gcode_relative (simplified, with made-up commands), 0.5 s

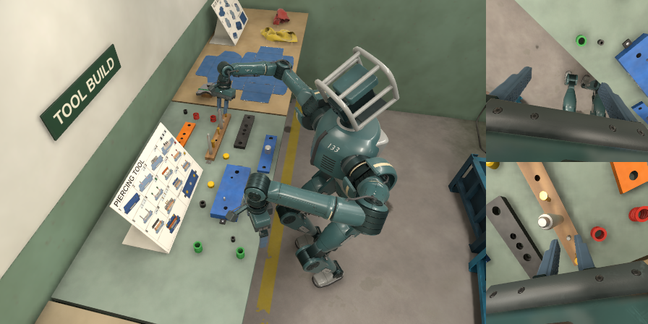R 411 -490 101, 18 18 -97, 70 -71 0, 25. L 493 268 226, 0 0 -100, 0 -100 0, 110. Base. Camera 679 772 1122, -19 -65 -74, -95 30 -2

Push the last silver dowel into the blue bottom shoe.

T1 G91 G1 X-0.4 Y-0.6 Z-24.4
